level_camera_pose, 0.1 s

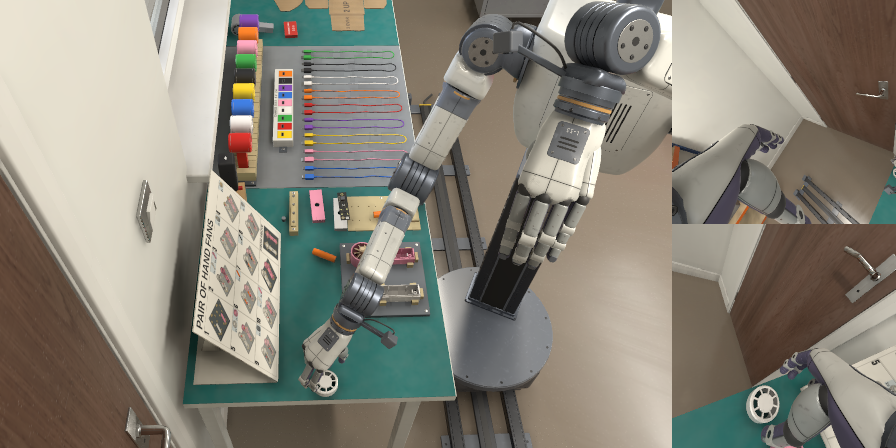R 11 1263 541, -1 100 0, -74 -1 -68, 74, tips 15 2 125, 24 91 126, 7 91 125, -10 40 66, -21 39 59. L 243 584 453, 0 100 0, 41 0 91, 96, tips 15 12 123, 21 -106 124, 4 -106 125, -13 -107 122, -28 -104 102. Base. Camera 1342, 2 80 60, 100 -2 0
R503816385499600500426499432074t500500500i500500500m500500500r500500500l500500500 L561646363500600500541500591096t500500500i500500500m500500500r500500500l500500500 B500500500

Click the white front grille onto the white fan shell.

R502817385499600500426499432074t500501500
